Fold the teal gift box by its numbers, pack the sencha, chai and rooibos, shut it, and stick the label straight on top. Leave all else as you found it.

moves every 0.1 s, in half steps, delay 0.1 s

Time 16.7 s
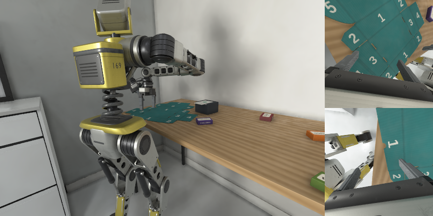C515 R475557481493599490553512584110e548499466 L463556547545586474499472404110e374510523

L593504479524550499500e585482532
L578500482525544500500e576476525
L564498485524540503500e567474519
L551498489522534502500e558476515
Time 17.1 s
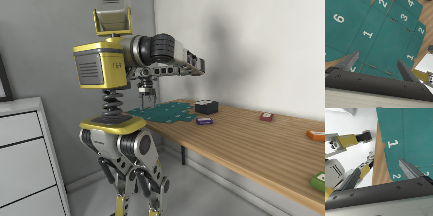C515 R475557481493599490553512584110e548499466 L483557543535590475464489407110e394507530

L539498493517526502500e546480510
L528498497514518502500e533480507
L515498499510512502500
L506500499
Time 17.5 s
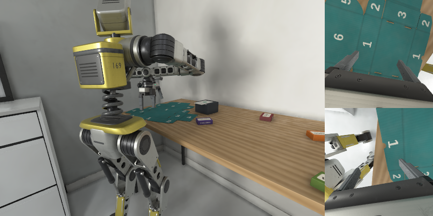C515 R475557481493599490553512584110e548499466 L491557541529594481447499415110e404502533

L502500499
L500500500
hold
R500500500500500500460 L500500500500500500490
R500518500500500500460 L500522500
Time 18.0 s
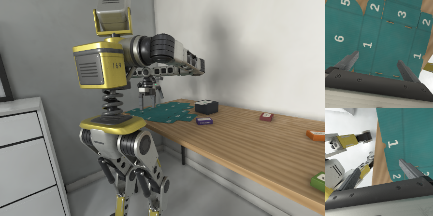C515 R475557481493599490553512584110e548499466 L491557541529594482446500416110e406501533

R499544498500500500460 L500556500500500500488
R498560496 L499578498
R498562496500500500460 L499584498
R499562498500500500460 L500574500
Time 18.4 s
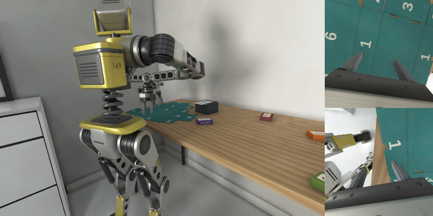C515 R475567481493599490553512584070e547503465 L491569541529594481446500416090e407506531

R499562498500500500460 L500558500
R500548500500500500469 L500536500
R503524505
R509508513 L499524498
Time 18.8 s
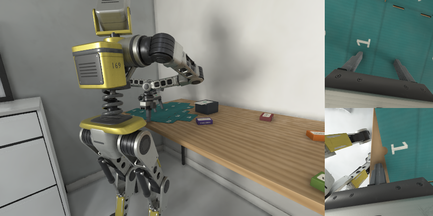C515 R475578480494599489553512584000e545510463 L491577541529594481446500416089e408511529

R513504520
R515504524
R515502524
R512498519
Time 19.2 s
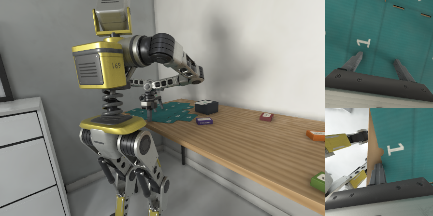C515 R476578483493599489553513584000e545510463 L491577541529594482446500416089e409511529

R509490513
R508478511
R509470513
R509466518505502497500
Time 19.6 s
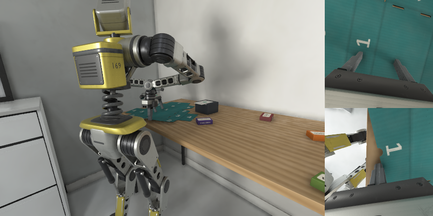C515 R477576484493599488553514584000e546508463 L491577542529594482446500416089e409511529

R511462521507502496500
R514460527509500495500
R519460533511500494500
R524464542512502494500e509462509
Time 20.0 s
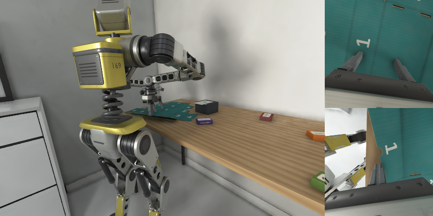C515 R479568486495600491553510584000e547504464 L491577542529594482446500416089e409511529

R528470549514502493500e508466507
R532478553512502494500
R535488558509502495500
R538500559
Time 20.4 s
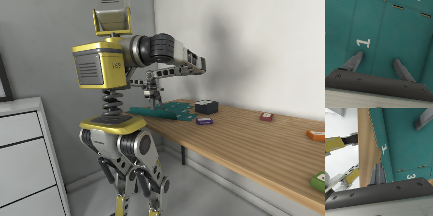C515 R483562494499600499554502584000e549498465 L491577542529594482446500416089e409511529

R535508554
R533518550502500499500
R530528545
R527538538
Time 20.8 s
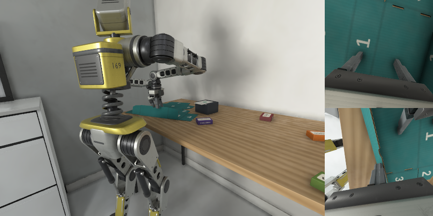C515 R490564505500600500554500584000e549497465 L491577542529594482446500416089e409511529

R522544529
R516544521
R512544514
R511534487506500495500
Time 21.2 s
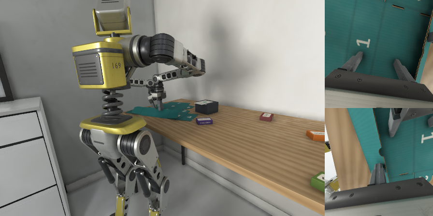C515 R493569510500600501554500584000e548500465 L491577542529594482446500416089e409511529

R514514445516500487500
R522510416517502484500e541494465
R521506424517502489500
R520504435515502490500
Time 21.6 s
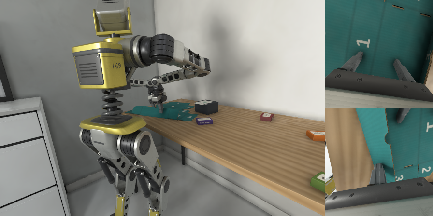C515 R496571499508599513553485583000e553500461 L491577542529594482446500416089e409511529

R522506439515500490500
R538512435519500488500
R563522426521500484500
R573520455517500489500
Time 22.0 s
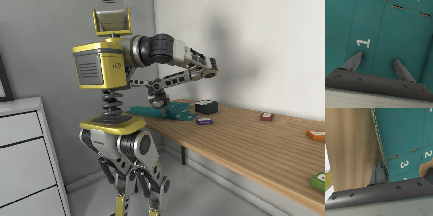C515 R503573484517595526551469580000e560501452 L491577542529594482446500416089e409511529

R567514508507500496500e532480454
R551508550495500503500e517466489
R532502569484500508500
R501498576476500515500
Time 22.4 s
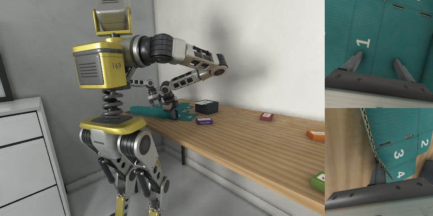C515 R516576487518594528551466579000e567498442 L491577542529594482446500416089e409511529

R473498577469500518500
R447498566468500521500
R427500545470500520500
R420500519481500515500
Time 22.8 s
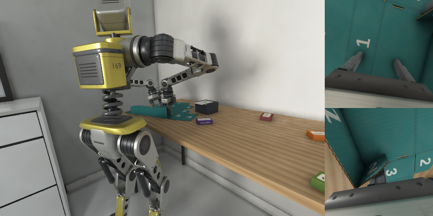C515 R509575502505600507554492584000e560495454 L491577542529594482446500416089e409511529

R425502494492500506500
R446504488
R473502492
R497472499e501476506
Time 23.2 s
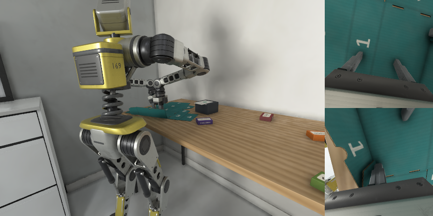C515 R495575501501600501554499584000e552498462 L491577542529594482446500416089e409511529

R508426507e513450502
R537402510e530444484
R566410506498502501500
R589434497498516501500
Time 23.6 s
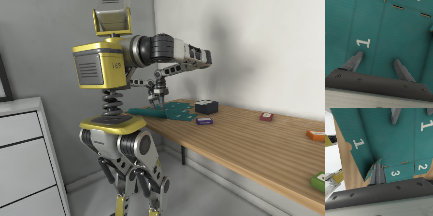C515 R500559502500600501554499584000e555490461 L491577542529594482446500416089e409511529

R601458486500538500500
R596482477500558500500
R583502473497574499500e538494435
R573514471497582499500e531500439
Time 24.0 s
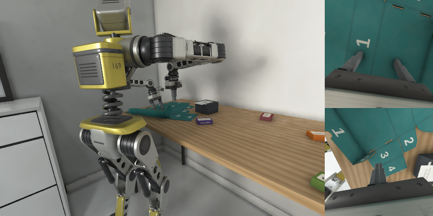C515 R520551498500600501579500562000e567484447 L491577542529594482446500416089e409511529

R570518470500584500500e527502439
R569518468500584500500
R567516469500584500500
R569520468499582498500
